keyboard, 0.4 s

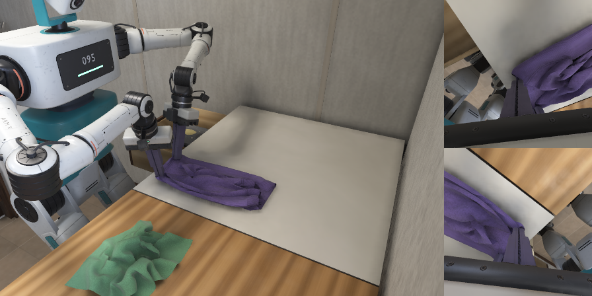R -196 580 841, 7 97 25, -100 6 4, 2. L -155 582 939, -14 97 -22, 69 -6 -72, 2. Base. Camera 1417, 0 51 86, 100 1 0

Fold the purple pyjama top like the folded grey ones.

R> d10 r30 s4 e1 L> d8 r29 s4 q1 x2
